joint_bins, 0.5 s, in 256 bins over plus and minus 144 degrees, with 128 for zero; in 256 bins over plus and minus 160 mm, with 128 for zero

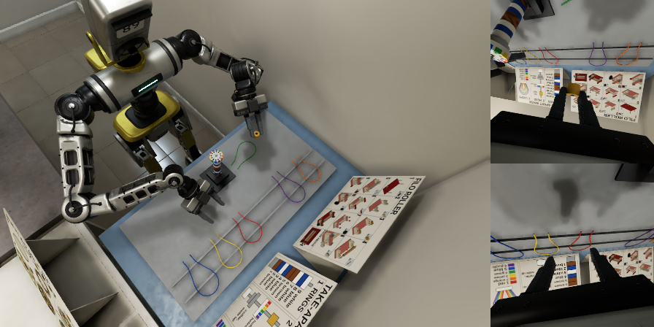R joints 60 38 -69 111 33 -72 55, 535 -99 107, 68 18 -71, -26 96 0, 64. L joints 42 44 -21 134 52 -93 29, 459 175 247, 70 -30 -64, 40 92 1, 22. Torso joints 461. Base. Camera 734 -232 984, -26 35 -90, 72 69 6

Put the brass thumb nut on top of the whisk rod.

127 128 128 127 128 129 128 148 131 122 124 127 143 132 113 0 128 128 128 128
